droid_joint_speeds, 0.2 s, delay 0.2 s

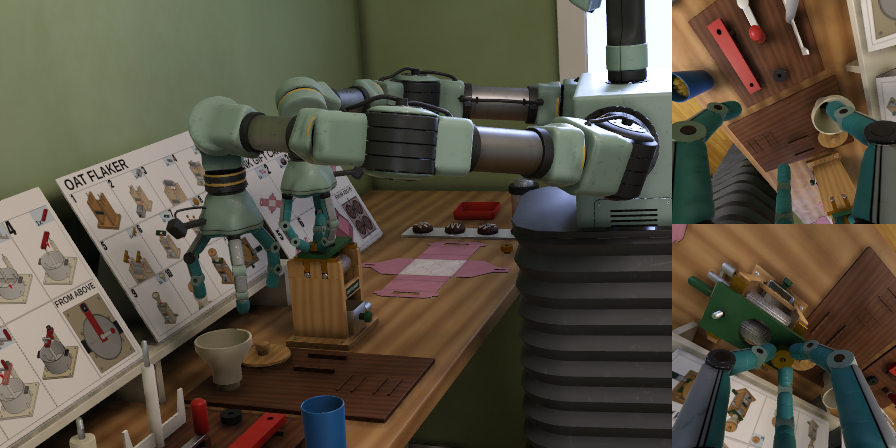R joints 97 -5 -86 60 -126 119 117, 547 85 181, 0 0 -100, 3 100 0, 18, tips 0 -18 144, 14 7 144, -13 9 144. L joints 110 46 -108 70 -112 111 -19, 575 388 198, 0 -1 -100, 100 -8 0, 105, tips 0 61 147, 53 -30 146, -52 -30 146. Torso joints 375. Base. Camera 18 1798 670, 27 -93 -25, -96 -25 -9

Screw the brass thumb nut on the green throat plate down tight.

[0.00, -0.01, -0.01, -0.02, 0.00, 0.00, 0.18, 0.84, 0.000, -0.032, 0.009, 0.032, 0.022, 0.014, -0.032, 0.023, 0.012, 0.00, 0.00, 0.00, -0.01, 0.00, 0.00, 0.00, 0.26, 0.000, 0.000, 0.000, 0.000, 0.000, 0.000, 0.000, 0.000, 0.000, 0.000, 0.000, 0.000, 0.00]
